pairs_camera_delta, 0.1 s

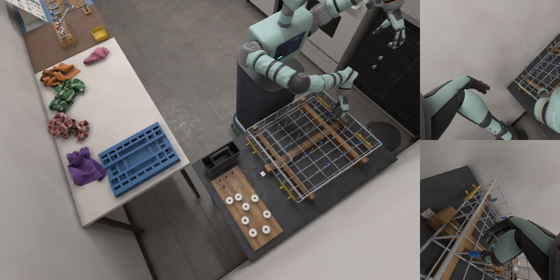R 656 -134 1231, -24 51 82, 28 85 -44, 19, tips 8 24 103, 20 56 105, 5 56 105. L 710 -408 950, 10 44 89, -52 -74 43, 81, tips 13 10 103, 18 -89 104, 3 -90 105. Base. Camera 2101, -10 -44 -89

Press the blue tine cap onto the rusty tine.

R: position x=-6 y=-1 z=-11 rotation rx=-0.5 ry=+0.2 rz=-0.1 grip=+4 thumb thumb_x=+15 thumb_y=-4 thumb_z=+3 index index_x=+0 index_y=-1 index_z=+0 middle middle_x=+0 middle_y=+0 middle_z=+0 | L: position x=+1 y=+3 z=-1 rotation rx=+0.1 ry=+0.0 rz=+0.0 | base forward=+0 left=+0 turn_left=+0.0
